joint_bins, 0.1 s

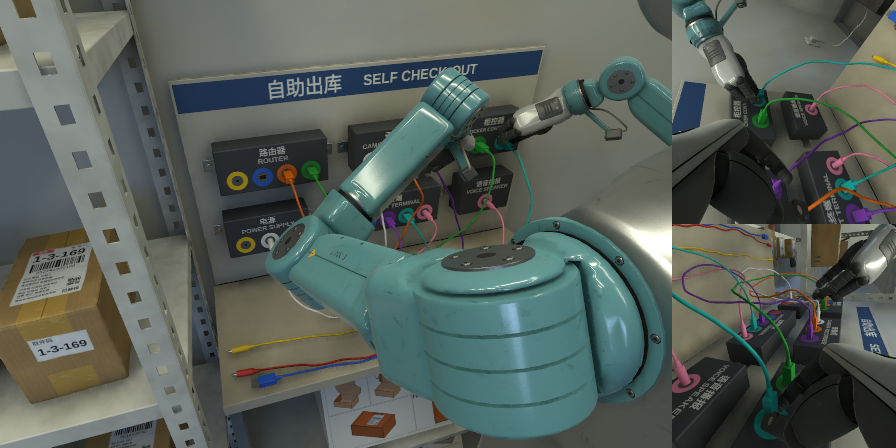R joints 52 47 -24 108 70 -67 -65, 588 -247 282, 72 -8 -69, 9 100 -2, 1, tips 19 37 123, 16 60 125, 7 45 63. L joints 70 11 -53 111 34 -90 -12, 524 -16 287, 55 19 -81, -32 95 0, 12, tips 15 -28 124, 15 -66 125, 7 -43 74. Torso joints 285. Base. Camera -62 400 625, 78 -30 -54, -38 -93 -2

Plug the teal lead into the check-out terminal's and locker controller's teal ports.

128 128 128 127 128 128 127 0 128 128 128 128 128 128 128 128 128 128 128 128 128 128 128 128 31 128 128 128 128 128 128 128 128 128 128 128 128 128
